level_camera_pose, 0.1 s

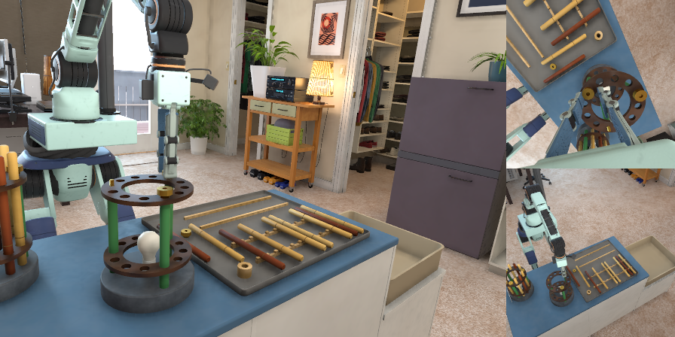R -159 189 708, 0 100 0, 45 0 -89, 34. Base. Camera 1131, 2 25 97, 100 -7 0
R460547427500600500545500411034 B500500500

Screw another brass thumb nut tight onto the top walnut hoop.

R460547427500600500582500442033
